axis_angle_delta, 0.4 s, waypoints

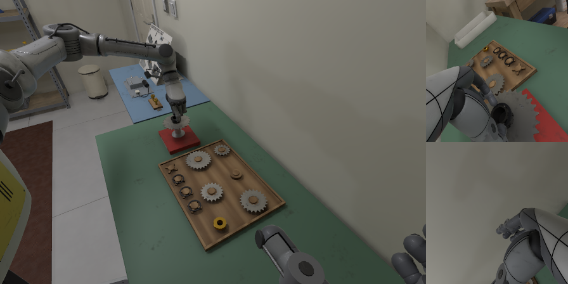R 535 -232 508, 14 99 -3, 94 -14 -31, 104, tips 9 -10 133, 25 112 135, 7 113 135, -11 113 131. L 465 540 119, -1 -1 -100, -15 99 0, 20, tips 15 -25 122, 18 -74 123, 7 -48 72, -11 -45 64. Base. Camera 428 -276 654, 17 75 -64, 97 -25 -3

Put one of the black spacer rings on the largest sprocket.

right position: 0.0 0.0 0.0; rotation: 0.62 -0.76 -0.18 0.1
left position: 0.0 0.0 -1.2; gripper: 0.5; thumb: 0.0 -0.5 -0.1; index: 0.0 0.4 -0.1; middle: 0.0 0.0 0.0; ring: 0.0 0.0 0.0
